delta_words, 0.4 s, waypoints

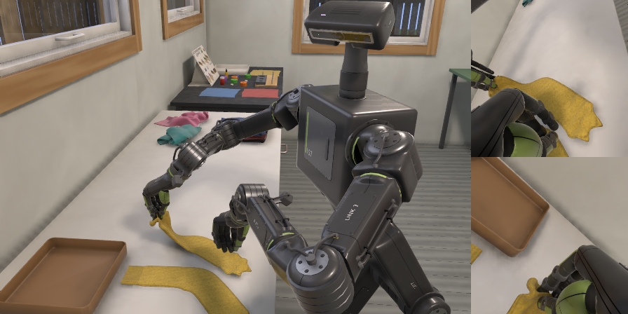R -232 629 1086, -4 100 6, -99 -4 12, 0, tips 15 39 125, 22 52 126, 3 47 124, -13 46 122, -28 49 109. L -1 630 919, -4 100 -2, 41 0 -91, 0, tips 16 -50 121, 22 -65 126, 4 -48 123, -13 -52 122, -28 -54 109. Base. Camera 1534, 0 38 93, 100 0 0

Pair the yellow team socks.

R left 2 up 11 near 15 tipaway 0t504537480i496477489m503491495r500500500l500500500 L left 1 up 10 near 14 tipaway 0t498508503i500509500m500497502r500501500l500502500 B500500500
